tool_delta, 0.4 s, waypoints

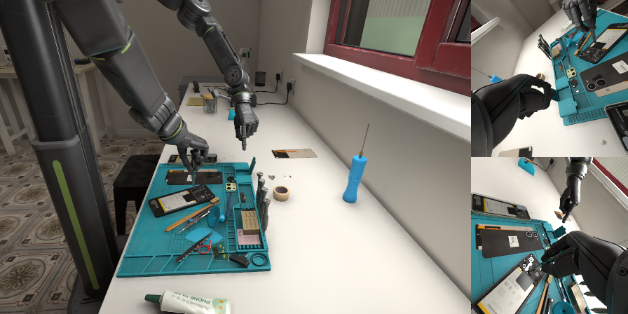R -104 335 600, 0 100 2, 72 -1 70, 1, tips 12 32 104, 20 46 106, 5 46 105, -8 34 52, -18 34 47. L 25 338 781, -6 100 -1, -38 -1 92, 0, tips 28 -65 79, 24 -89 104, 5 -33 54, -8 -32 49, -18 -31 46. Base. Camera 1180, 1 45 89, 100 -2 0

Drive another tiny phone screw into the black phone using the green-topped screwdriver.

R500499502500499536499t501505499i499498499m500498499r500500500l500500500 L500500500500500500500t500500500i500497498m500500500r500500500l500500500 B500500500
